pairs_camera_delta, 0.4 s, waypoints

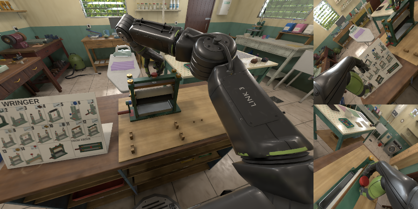R -16 -159 542, 0 74 67, 88 -31 35, 33, tips 14 23 124, 24 71 125, 6 72 125, -10 43 56, -22 42 51. L -407 42 233, 0 74 67, 1 67 -74, 40, tips 14 -20 124, 24 -74 126, 7 -75 125, -10 -40 66, -22 -40 59. Base. Head -16 42. Camera 527, 0 -74 -67

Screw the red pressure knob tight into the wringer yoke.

R: position x=+0 y=+0 z=+0 rotation rx=-0.1 ry=-1.5 rz=-1.4 grip=+9 thumb thumb_x=+0 thumb_y=-5 thumb_z=+0 index index_x=+0 index_y=+4 index_z=+0 middle middle_x=+0 middle_y=+4 middle_z=+0 ring ring_x=+0 ring_y=-2 ring_z=+6 little little_x=+1 little_y=-2 little_z=+5 | L: position x=+0 y=+0 z=+0 rotation rx=+0.0 ry=+0.0 rz=+0.1 grip=+1 thumb thumb_x=+0 thumb_y=+0 thumb_z=+0 index index_x=+0 index_y=+0 index_z=+0 middle middle_x=+0 middle_y=+0 middle_z=+0 ring ring_x=+0 ring_y=+0 ring_z=+0 little little_x=+0 little_y=+0 little_z=-1 | base forward=+0 left=+0 turn_left=+0.0
